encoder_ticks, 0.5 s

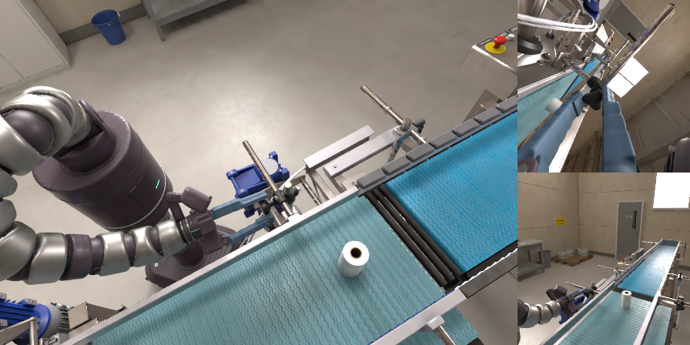R joints 32 21 33 32 49 17 -142, 546 -3 105, 75 66 -5, -47 59 65, 43. Torso joints 403. Camera 714 -309 774, -26 48 -84, 95 31 -12
2418,2290,2423,2411,2609,2246,433,43,403

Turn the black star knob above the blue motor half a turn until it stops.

2451,2287,2330,2409,2752,2278,805,33,404
